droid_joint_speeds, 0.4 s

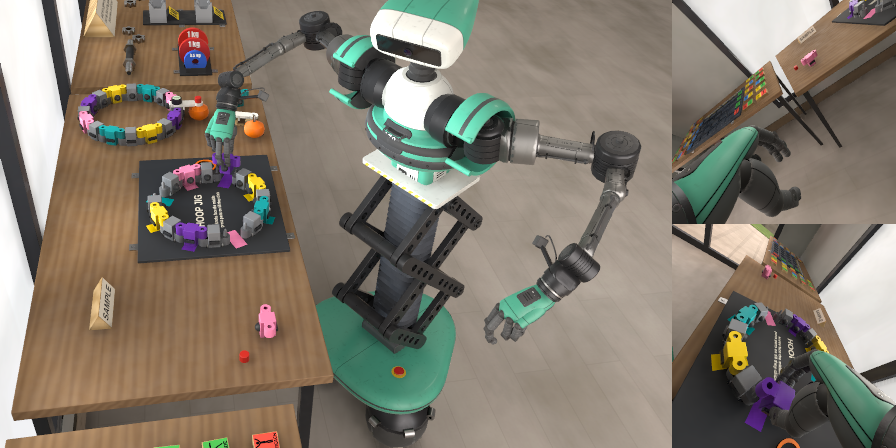R joints 98 115 -105 120 110 -48 -44, 344 -414 91, 0 3 -100, 80 60 2, 30, tips 15 23 124, 24 68 125, 6 69 125, -10 42 56, -22 42 51. L joints 82 123 -89 108 126 -51 -54, 307 538 136, 1 -2 -100, -91 41 -2, 44, tips 16 -17 124, 24 -76 125, 7 -77 125, -10 -40 66, -21 -39 60. Torso joints 248. Base. Camera 1311 977 1187, -57 -55 -62, -73 67 8

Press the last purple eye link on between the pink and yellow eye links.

[0.02, 0.00, -0.02, -0.01, 0.02, 0.00, -0.02, 0.84, 0.000, 0.000, 0.000, 0.000, 0.000, 0.000, 0.000, 0.000, 0.000, 0.000, 0.000, 0.000, 0.000, 0.000, 0.000, 0.00, 0.00, 0.01, 0.00, 0.00, 0.00, 0.00, 0.55, 0.000, 0.000, 0.000, 0.000, 0.000, 0.000, 0.000, 0.000, 0.000, 0.000, 0.000, 0.000, 0.000, 0.000, 0.000, -0.002, 0.000, 0.000, 0.000]
